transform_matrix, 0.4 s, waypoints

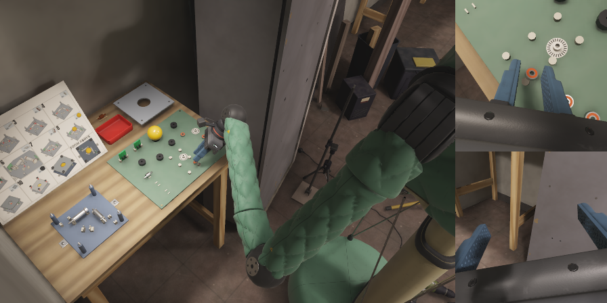R 243 -120 693, 80 58 -14, 59 -73 34, 110. L 645 368 912, 28 58 -76, 71 -66 -24, 27. Base. Camera -17 894 1983, 44 -45 -78, -69 -72 3
right matrix: -0.095 0.593 0.800 0.243 0.360 -0.728 0.583 -0.120 0.928 0.343 -0.144 0.693; gripper: 0.110
left matrix: 0.641 0.714 0.284 0.645 0.475 -0.658 0.584 0.368 0.604 -0.240 -0.760 0.912; gripper: 0.027
base: 0.000 0.000 0.000

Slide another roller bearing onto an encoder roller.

right matrix: -0.095 0.593 0.799 0.243 0.360 -0.728 0.583 -0.120 0.928 0.343 -0.145 0.693
left matrix: 0.641 0.713 0.283 0.650 0.467 -0.655 0.593 0.373 0.609 -0.248 -0.754 0.890
